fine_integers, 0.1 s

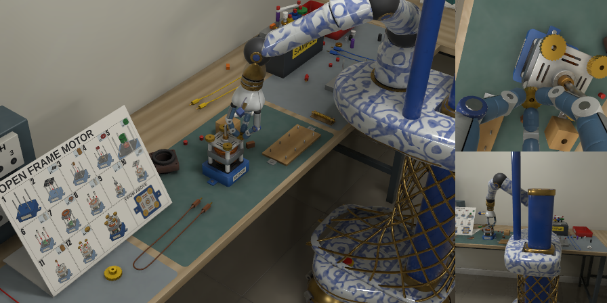R 288 475 143, 10 12 -99, 99 -15 8, 14, tips 0 -15 147, 13 7 147, -14 8 147. Base. Camera -621 1702 1257, 49 -62 -61, -79 -62 0
28816,47504,14253,-23526,-20300,-2369,1432,0,-1500,14698,1279,655,14714,-1399,797,14693,0,0,0

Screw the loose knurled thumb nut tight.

28893,47582,14622,-27438,-13909,-2153,1235,0,-1447,14638,1111,859,14632,-1100,697,14593,-3,4,0
